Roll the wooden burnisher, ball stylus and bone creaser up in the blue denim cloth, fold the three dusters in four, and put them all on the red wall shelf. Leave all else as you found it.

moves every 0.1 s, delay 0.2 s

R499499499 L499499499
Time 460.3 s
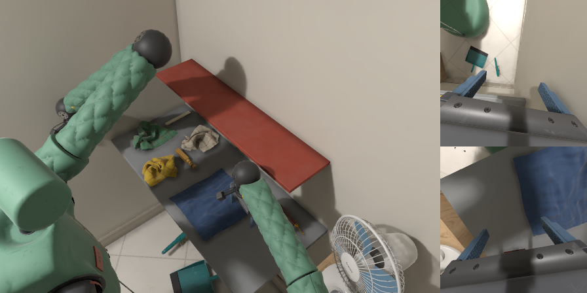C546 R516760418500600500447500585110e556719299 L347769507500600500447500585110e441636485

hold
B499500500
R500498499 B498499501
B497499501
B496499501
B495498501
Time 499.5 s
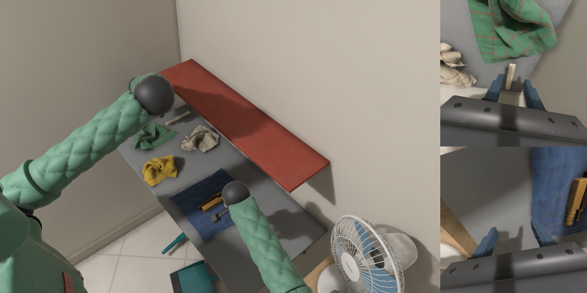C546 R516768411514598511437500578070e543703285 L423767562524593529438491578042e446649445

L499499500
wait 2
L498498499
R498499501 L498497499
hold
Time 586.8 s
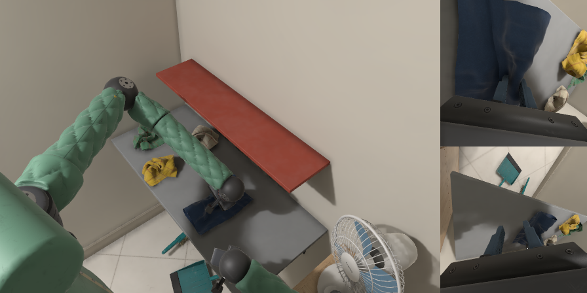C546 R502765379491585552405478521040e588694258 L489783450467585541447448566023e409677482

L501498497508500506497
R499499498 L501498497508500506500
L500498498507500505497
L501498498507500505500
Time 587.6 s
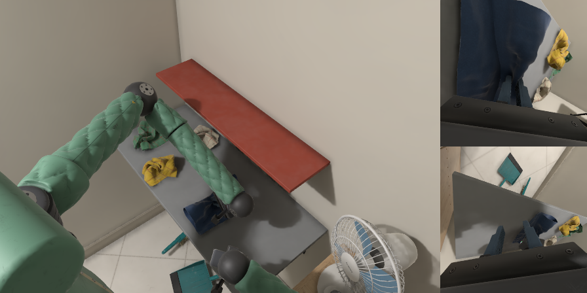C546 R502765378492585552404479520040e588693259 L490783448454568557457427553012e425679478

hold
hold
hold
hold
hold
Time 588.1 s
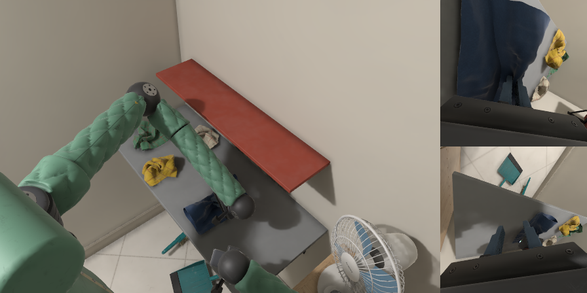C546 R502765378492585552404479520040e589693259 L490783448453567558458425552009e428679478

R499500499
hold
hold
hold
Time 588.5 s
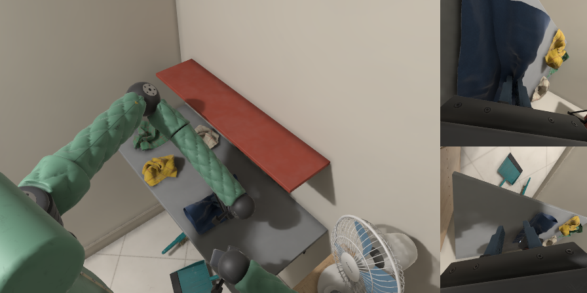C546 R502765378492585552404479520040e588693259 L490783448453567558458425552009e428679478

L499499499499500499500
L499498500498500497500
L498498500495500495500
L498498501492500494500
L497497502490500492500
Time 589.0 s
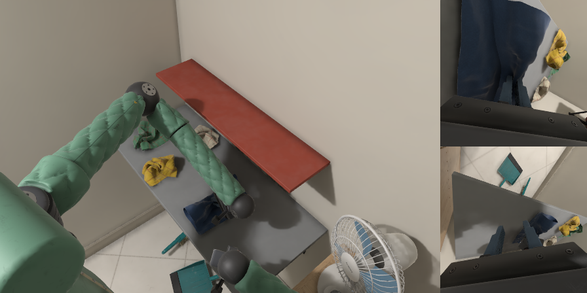C546 R502765378492585552404479520040e588693259 L490783448454568557457427553009e427679478

L497497502489500491500
L498496501489500491500
R500499499 L498497501489500491500
L498497501489500490500e472498505
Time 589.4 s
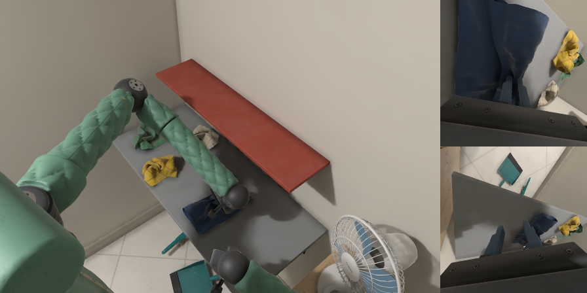C546 R501765378492585552404479520040e588693259 L489782449462580547450440562009e415677481

L498497501488500491500
L499497501488500491500
L498498501489500491500
L497498501489500491500
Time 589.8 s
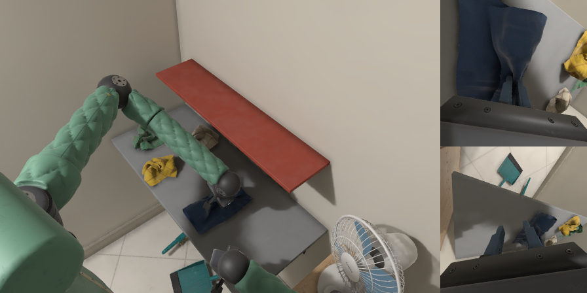C546 R502765379492585552404479520040e588693259 L488782450474591533443458570009e402676484

L498498501488500491500
L498498501489500491500
L499498501491500492500
L499498500494500495500e490500500
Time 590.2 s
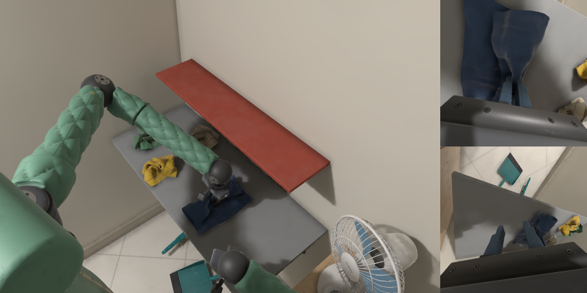C546 R502765379492585552404479520040e588693259 L487782451486598517439478576009e388677484

L499498499496500497500
hold
hold
hold
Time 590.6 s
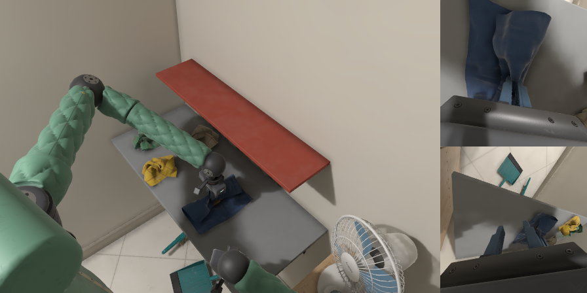C546 R502765378492585552404479520040e588693259 L487781452495600507437491577009e380676484

hold
hold
L500498499497500498514
L500497499495501496536
L500495500495501496500
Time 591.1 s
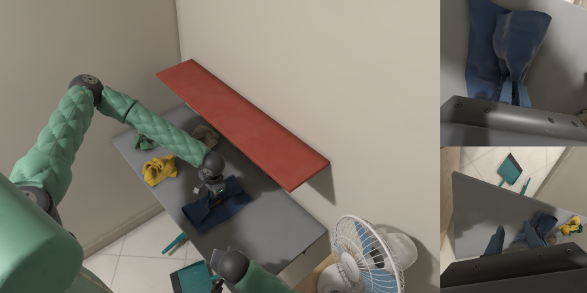C546 R502765379492585552404479520040e588693259 L487781452495600507437491577009e379676484

L499493499497500497540
L499492499498500499526
L500492499
L500495499500500500500
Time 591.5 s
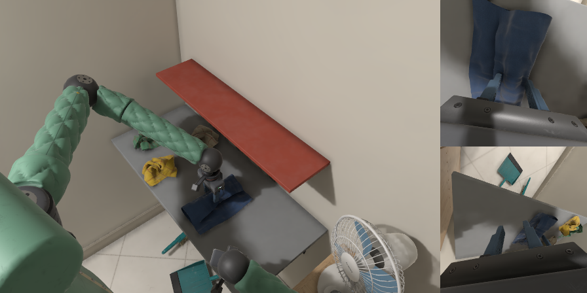C546 R502765379492585552404479520040e588693259 L487780452500600501438499578059e375676484

hold
hold
hold
L501497498501500501500
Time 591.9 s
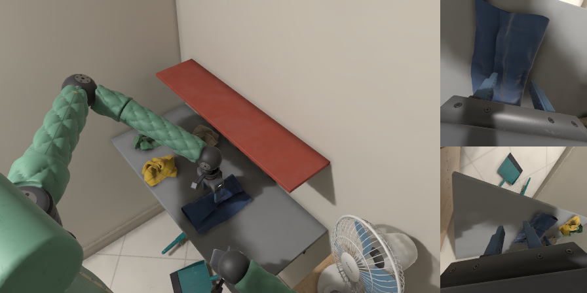C546 R502765378492585552404479520040e588693259 L487779452500600500438500578067e374676484

L502497497503500502493
L505496494506500504500
L507496492509500506487
L509495490511500509500e543497501
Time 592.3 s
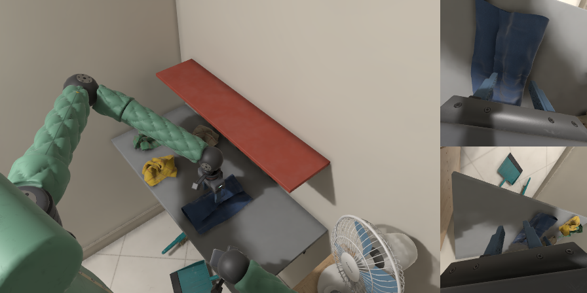C546 R502765379492585552404479520040e589693259 L487778452498600502438497578067e376676484

L510495489512500510494e550497499
L511494488513500510500e551497498
L510495489513500509494
L509497490513500509500
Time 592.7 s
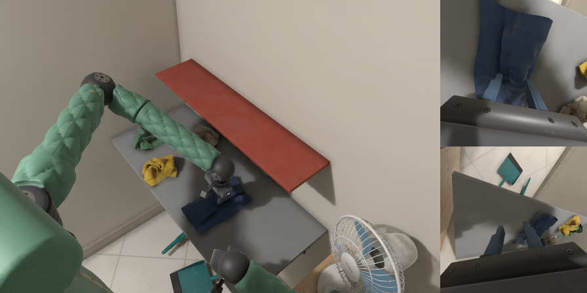C546 R502765378492585552404479520040e588693259 L492777448486597518439477576048e390674485

L508499491513499510495
L506503492512499510500
L506505492512500510495
L505506493513500510500e548505487
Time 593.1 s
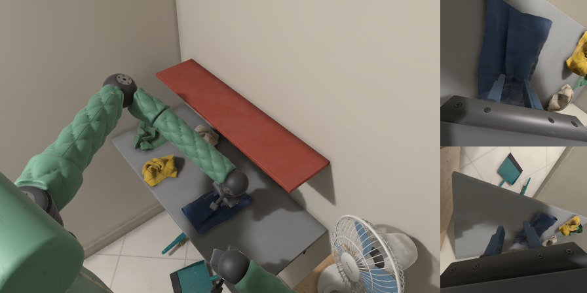C546 R502765379492585552404479520040e588693259 L495776445472590535443456569037e409674483

L505506493512500509496
L505506494511500508500
L502507496509500507500
L499507500506500505500
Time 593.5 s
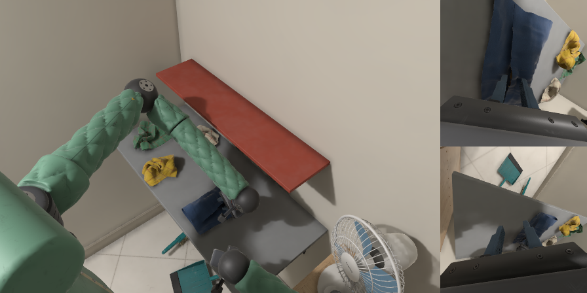C546 R502765378492585552404479520040e588693259 L498780442461578549451437560028e427676478

L496507503504500503500
L495506505
L494505506
L494503506
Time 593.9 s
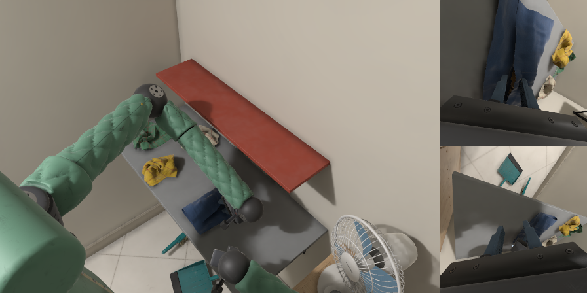C546 R502765378492585552404479520040e588693259 L498783442456571555455429555028e434679475

L495501505
L495500505
L495500505
L496499503
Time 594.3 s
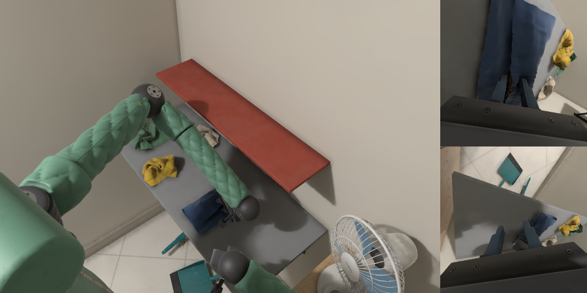C546 R502765378492585552404479520040e588693259 L495785445456571555455429555028e432680476

hold
L499498500
hold
hold
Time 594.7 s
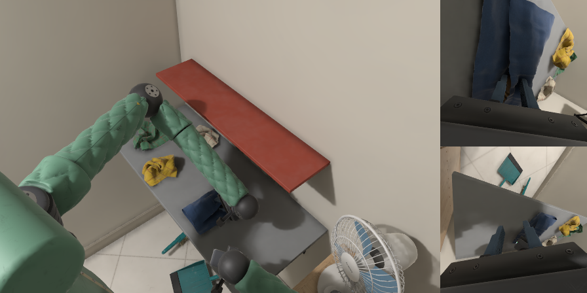C546 R502765378492585552404479520040e588693259 L494785447456571555455429555028e430679477

hold
hold
L499498499500500500486
hold
hold
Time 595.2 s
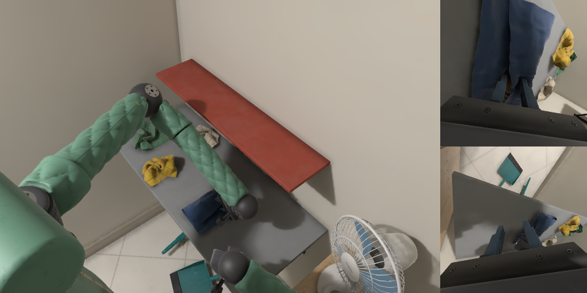C546 R502765378492585552404479520040e588693259 L494785447456571555455429555028e430679477

hold
hold
L500498499
L500498499501500500487
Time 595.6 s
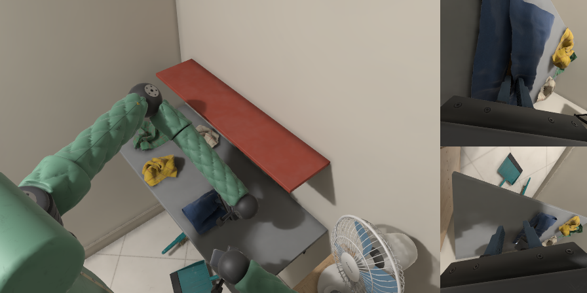C546 R502765378492585552404479520040e588693259 L494785447456571555455429555014e430679477

hold
L499498499
hold
hold
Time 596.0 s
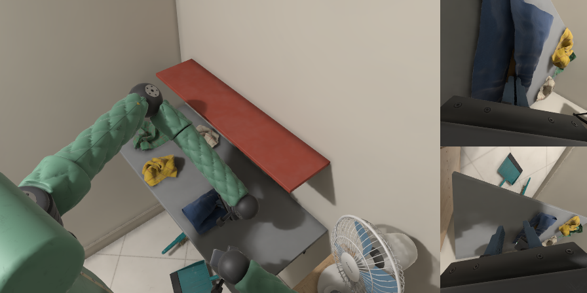C546 R502765378492585552404479520040e588693259 L494785447456570555455429554002e430679477

hold
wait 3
L499497499499500500500
L498494500497500498500e498496501
L497488502494500495500
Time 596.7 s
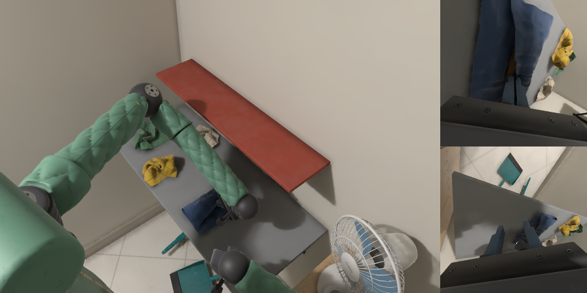C546 R502765378492585552404479520040e588693259 L494785447456570555455429554002e430679477

L496482504491500493500
L494480506488500492500
L493480507487500491500
L491482509487500490500
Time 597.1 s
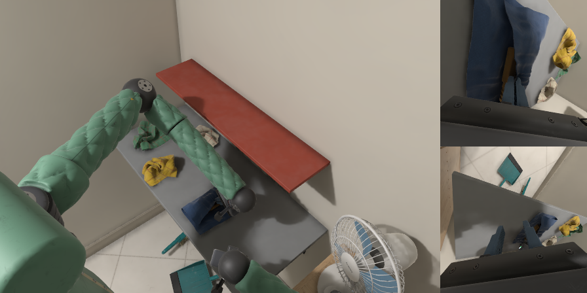C546 R502765378492585552404479520040e588693259 L493781448460577550451436560002e423675480

L491483510487500489500
L490485512487500489500e451493507
L490486511487500490500e453494505
L490487512486500490500e455498502
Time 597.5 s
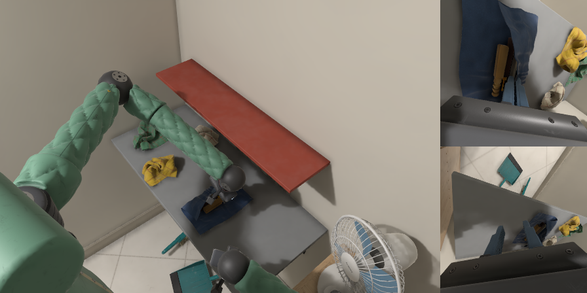C546 R502765379492585552404479520040e588693259 L490773452472590534444456570002e402672484

L490489513486500489500e455500500
L488494514486500489500
L488498514487500490500
L487500514487500490500
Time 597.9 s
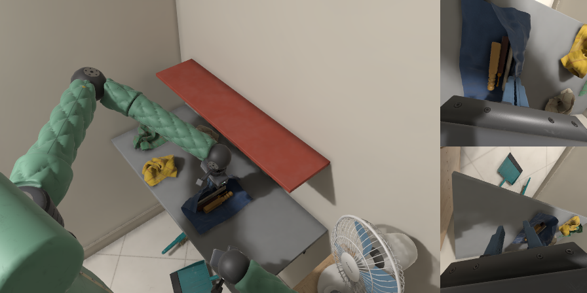C546 R502765379492585552404479520040e589693259 L486769458487598515439480576002e380669485

L487501515487500489500
L487502515487500489500
L488501515487500489500
L487503514486500490500
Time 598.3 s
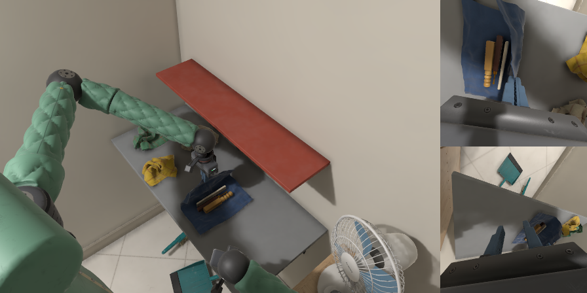C546 R502765379492585552404479520040e588693259 L480769464502600497438504578002e361671482

L487506515486500490500
L487509515487500490500
L488510515487499489500
L489509513488499490500
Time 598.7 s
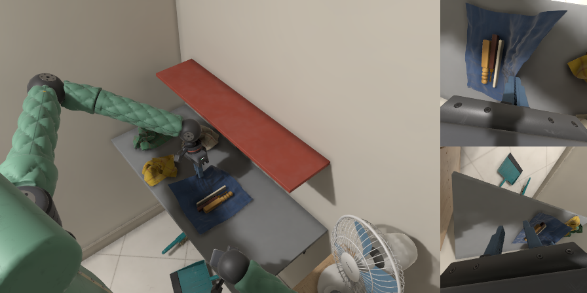C546 R502765378492585552404479520040e589693258 L475771471517596477440528575002e348673479

L490507512490500492500
L493504507493500494500e500501500
L496502504495500496500
L498499501
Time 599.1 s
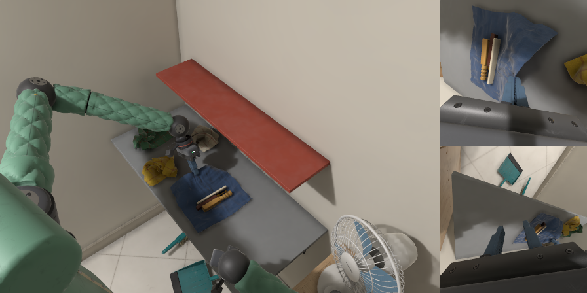C546 R502765379492585552404479520040e589693258 L470776477530587462445549568002e340675476

hold
hold
hold
hold
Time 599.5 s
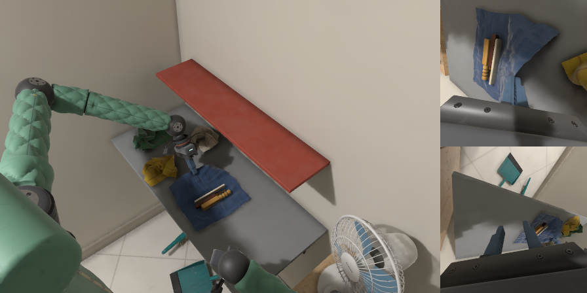C546 R502765378492585552404479520040e589693258 L469777478533585458447553566002e340674476

R499499503499501500500
R499499509498503501505
R499499520495505502500
R499499531493508503509
R498499540491511503500
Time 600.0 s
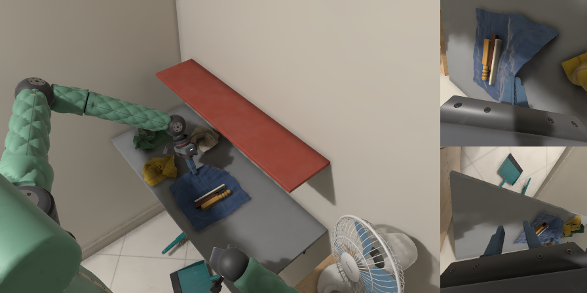C546 R501765380492586550405479522040e588693261 L469777478533585458447553566002e339674476

R497500544490512503504
R497499546490512503500
R497499545490512503504
R497499546490513504500
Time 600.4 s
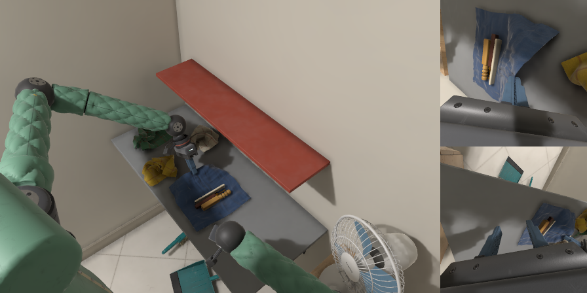C546 R501765396495591540410479538053e585693281 L469777478533585458447553566002e340674476

R497499545489513504504
R495500544489512503500
R492501545489511501503
R488503543490511500500
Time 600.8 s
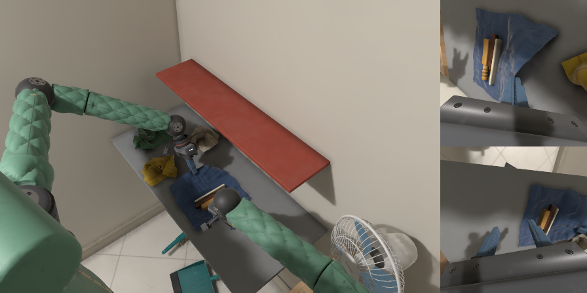C546 R499766416496596526420481557061e578693303 L469777478533585458447553566002e339674476

R485504543489511499500
R484505538490510499500
R484504534491508499500
R489502522494506499500
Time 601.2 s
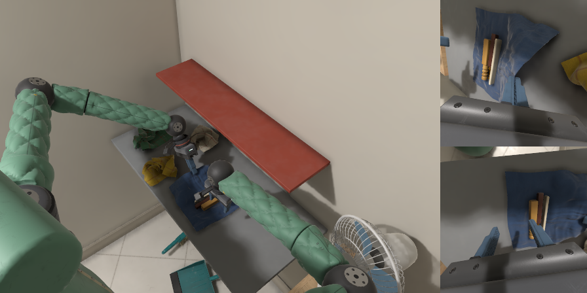C546 R495768435498599510430491571064e566693325 L469777478533585458447553566002e339674476

R493500513497504499503
hold
R500499500500500500500
hold
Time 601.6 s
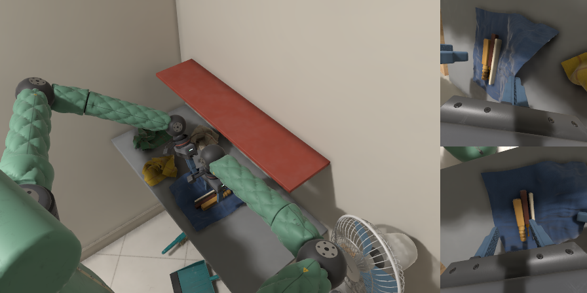C546 R490769446500600500437500578064e555693338 L469777478533585458447553566002e340674476

hold
hold
hold
hold
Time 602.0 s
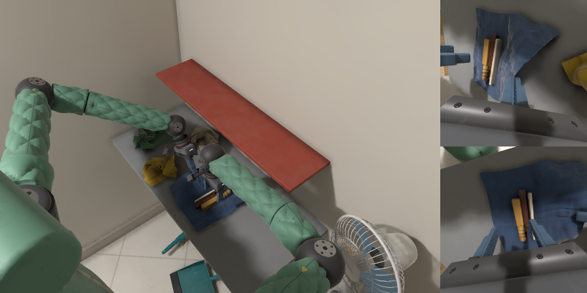C546 R490770446500600500437500578067e555693339 L469777478533585458447553566002e339674476

hold
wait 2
R500498498
hold
hold
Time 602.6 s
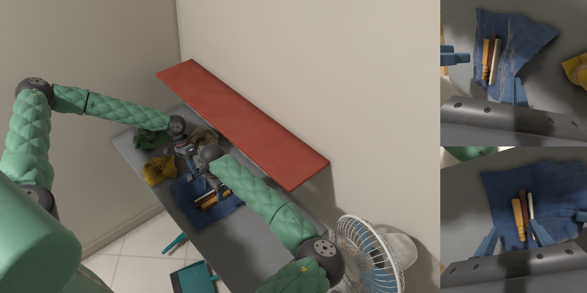C546 R490770446500600500437500578067e555693339 L469777478533585458447553566002e339674476

R500498499
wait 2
R499500499
R497502500 L500497499499500499500
R494507503500501500500 L500497499498500498500
R491511506 L499497499497500498500
R489514508501502500500 L499497498496500497500
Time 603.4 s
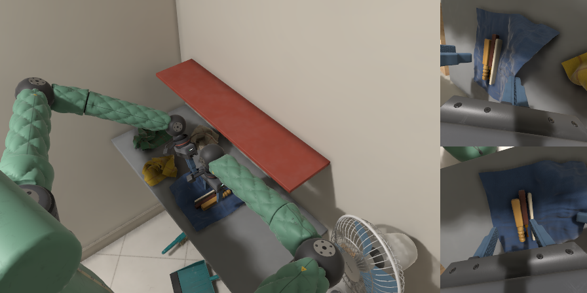C546 R489771446500600500437500578067e554694339 L469776478534584457447554565002e339674476

R489516508 L500496498496500496500
R491516506 L501496499496499496500
R493515505500501500500 L501496498496499497500
R496513503 L500496498496500497500
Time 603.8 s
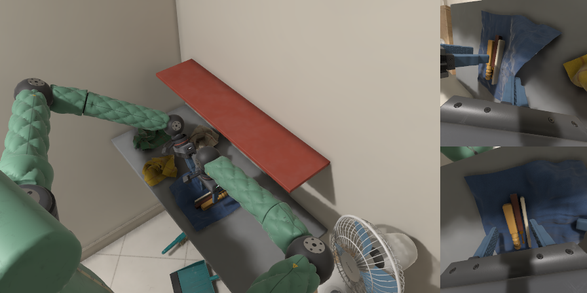C546 R485777450500600500439500579067e550697342 L469776478537580453450560562002e338675476

R498512500 L499496498496500496500
R500512499 L500496498495500496500
R500511499 L500496498496500496500
R500510499 L500496498496500497500
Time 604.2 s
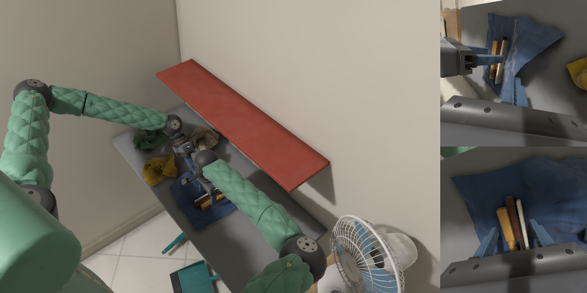C546 R483784451500600500440500580067e547701344 L469775478542575449453566558002e338675475

R499509498 L499496499497500497500
R499506498 L500497499497500498500
R500503499
R500500499 L500498498
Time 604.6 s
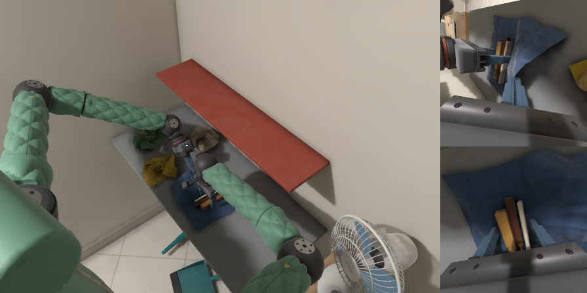C546 R483788451500600500440500580067e546703344 L469774478545570445456571555002e337676475

hold
hold
hold
R499499499500500499495
hold
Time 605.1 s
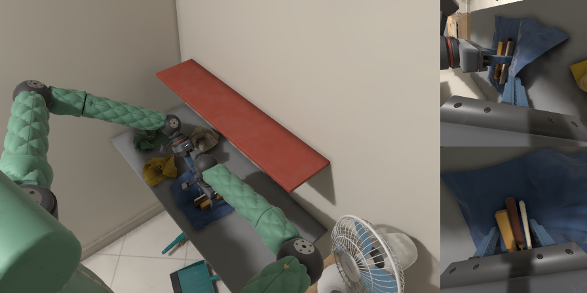C546 R483789451500600500440500580067e546704344 L469774478545570444456572554002e337676475

hold
R500498498501500500495
hold
R500498499500500500494
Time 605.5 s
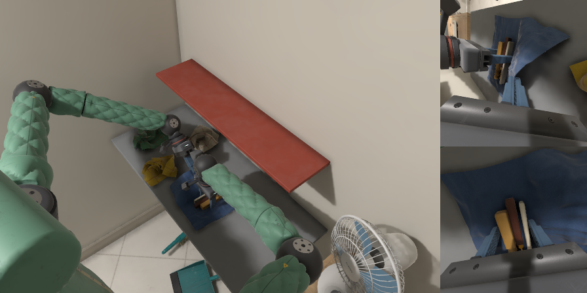C546 R483789452501600500440500580057e545704345 L469774478545570444456572554002e337676475

R500498499
hold
R500498499500500500495
hold
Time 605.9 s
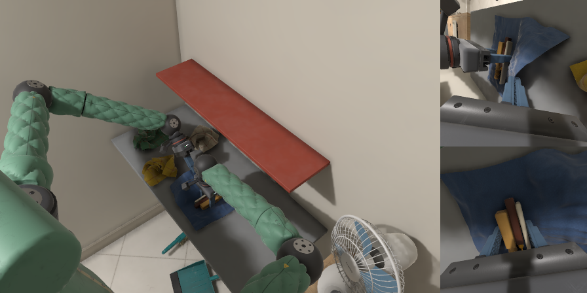C546 R483789451500600500440500580051e546704345 L469774478545570444456572554002e337676475

R500498498500500500495
hold
hold
hold
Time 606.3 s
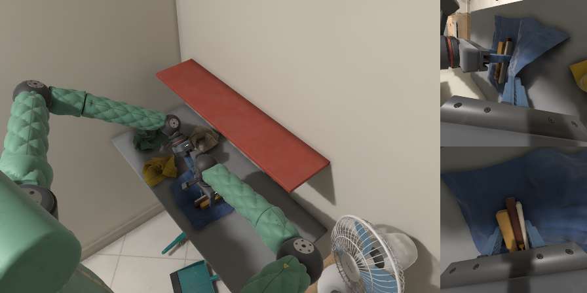C546 R484789451500600500440500580046e546704345 L469774478545570444456572554002e337676475

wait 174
R499497499
R499495500
R498492501
R498490503
R495490505500501501500
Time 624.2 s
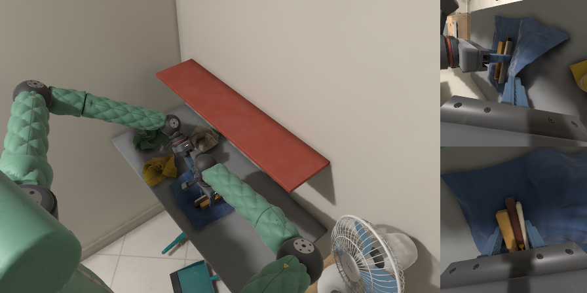C546 R483789452500600500440500580046e546703345 L469774478545570444456572554002e337676475

R493492508
R492495510501500500500
R492496512
R491497512
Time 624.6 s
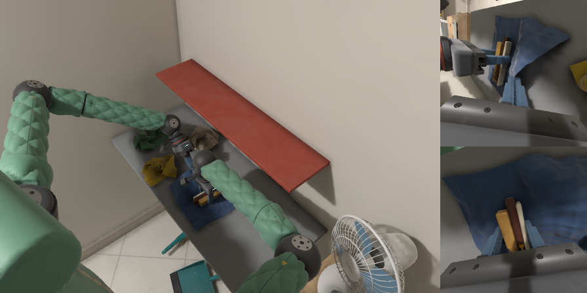C546 R482786454499600500441500580046e544702347 L469774478545570444456572554002e337676475

R491498511500500500500
R494501507
R496503504
R498504501
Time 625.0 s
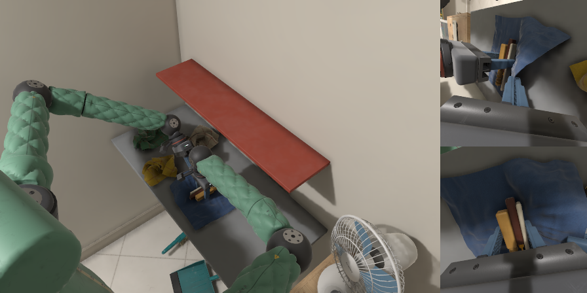C546 R478785459500600500440500580046e539702351 L469774478545570444456572554002e337676475

R499504500
R500503499
R500501498
hold
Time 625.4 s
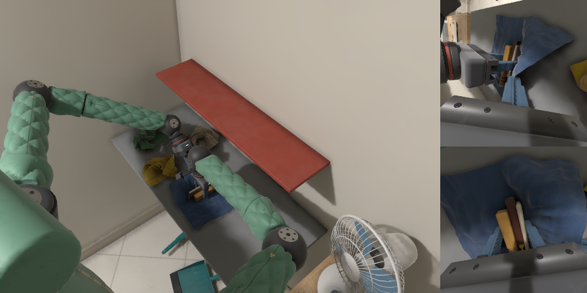C546 R477788461500600500440500580046e537703352 L469774478545570444456572554002e337676475

hold
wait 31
R498498501
R497498502
R497499502
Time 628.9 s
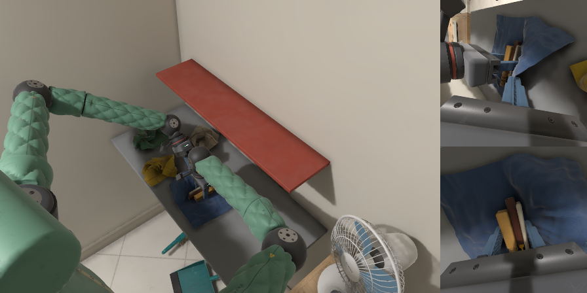C546 R477788461500600500440500580046e537704352 L469774478545570444456572554002e337676475

R498501500
hold
hold
hold
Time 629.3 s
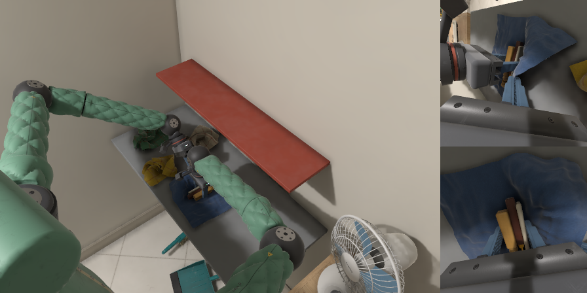C546 R476789462500600500440500580046e536704353 L469774478545570444456572554002e337676475

hold
hold
R500498499500500499510
hold
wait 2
